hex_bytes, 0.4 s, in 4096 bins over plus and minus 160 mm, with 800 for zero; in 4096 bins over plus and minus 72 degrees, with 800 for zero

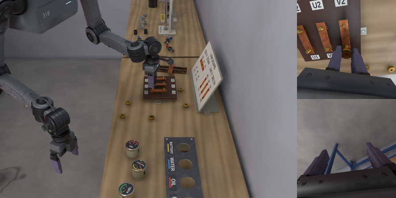R -329 942 888, 0 100 0, 43 0 90, 94. L 10 896 1361, 0 100 0, -31 0 -95, 27. Base. Camera 1775, -1 59 81, 100 1 0

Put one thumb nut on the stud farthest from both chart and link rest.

8008008008008008000008198008457FE7FE73DFFF800800800
